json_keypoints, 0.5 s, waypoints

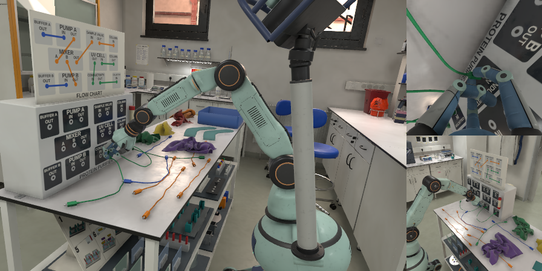R 654 48 67, 64 2 -77, 77 2 64, 18, tips 0 29 103, 11 -1 142, -12 0 142. Base. Camera 10 928 455, 27 -93 -25, -95 -29 8
{"arm": {"points": [577.0, 44.9, 159.1, 639.0, 47.6, 54.7, 668.2, 48.2, 79.0], "thumb": [0.0, 28.6, 102.5], "index": [10.9, -0.8, 142.2], "middle": [-11.5, 0.2, 142.4]}, "base": [0.0, 0.0, 0.000]}

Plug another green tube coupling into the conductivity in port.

{"arm": {"points": [599.2, 46.3, 172.4, 642.6, 47.0, 59.2, 673.0, 47.4, 76.2], "thumb": [0.0, 28.4, 101.4], "index": [-8.5, -4.0, 130.8], "middle": [8.0, -2.6, 131.0]}, "base": [0.3, 0.0, 0.000]}
